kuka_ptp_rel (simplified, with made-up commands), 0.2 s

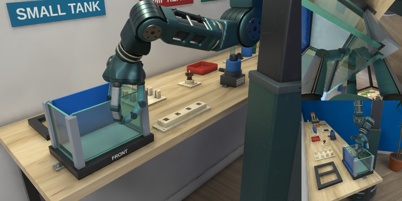R joints -109 9 98 -35 -87 -104, -6 402 945, -12 15 -98, -84 -55 2, 0, tips 0 -12 149, 6 3 147, -5 3 147. Torso joints 828. Base. Camera -608 411 1238, 92 -12 -38, -16 -99 -6

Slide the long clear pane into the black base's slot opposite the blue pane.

PTP_REL {A1 -0.01, A2 -0.06, A3 -0.99, A4 -0.04, A5 0.84, A6 0.60}
GRIP(19.5)
